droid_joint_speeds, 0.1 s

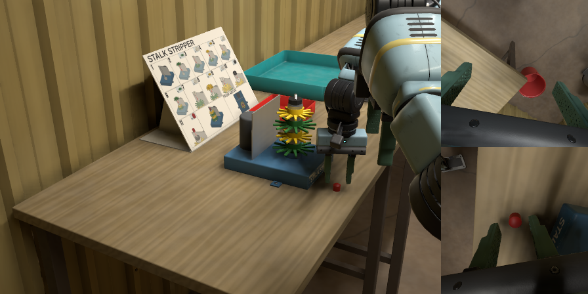R joints -14 134 32 121 106 -57 144, 443 -285 34, 0 0 -100, 100 0 0, 39. L joints 138 18 -67 97 -70 115 -93, 428 57 287, 0 0 -100, 0 100 0, 110. Torso joints 342. Base. Camera 586 820 629, 11 -90 -42, -99 -12 -2

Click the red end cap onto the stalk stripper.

[-0.12, 0.04, -0.05, 0.01, -0.12, 0.13, 0.08, 0.65, 0.00, 0.00, 0.00, 0.00, 0.00, 0.00, 0.00, 0.00, 0.000, 0.000, 0.000, 0.00]
